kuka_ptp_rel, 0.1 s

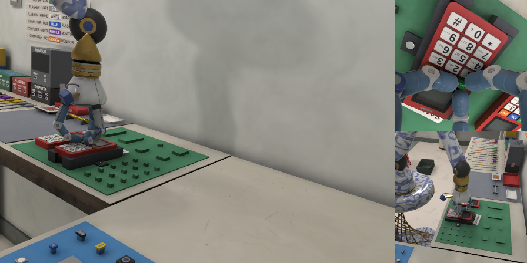R joints -13 27 -39 122 26 39 -129, 417 -136 885, 0 -1 -100, 9 100 -1, 10, tips 0 -13 132, 12 6 132, -12 6 133. Torso joints 519. Base. Camera -83 -678 1122, 86 45 -24, 49 -86 13

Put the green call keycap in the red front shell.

PTP_REL {A1 -0.09, A2 -0.14, A3 -0.12, A4 -0.06, A5 -0.18, A6 0.18, A7 0.14}
GRIP(0.0)
SET_thumb({thumb_x 0.0, thumb_y 3.5, thumb_z -3.1})
SET_index({index_x -4.8, index_y -2.9, index_z -4.1})
SET_middle({middle_x 4.8, middle_y -1.9, middle_z -4.2})
